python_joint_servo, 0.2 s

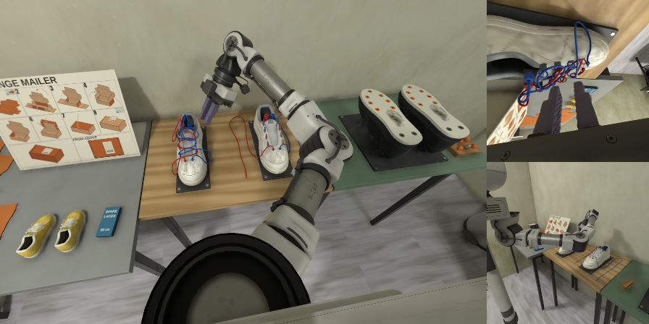R joints 48 79 -72 82 -65 101 102, 756 26 177, -29 54 -79, -88 -47 0, 17. Torso joints 616. Base. Head -9 54. Camera 243 -12 618, 59 -10 -80, -16 -99 0
arm.servo_j([0.836, 1.387, -1.252, 1.435, -1.136, 1.771, 1.778])
arm.gripper.move(0.017)
torso.move(0.616)
base.move(0.000, 0.000, 0.000)
head.move(-0.164, 0.934)

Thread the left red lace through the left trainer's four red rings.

arm.servo_j([0.749, 1.584, -1.448, 1.330, -1.029, 1.889, 1.307])
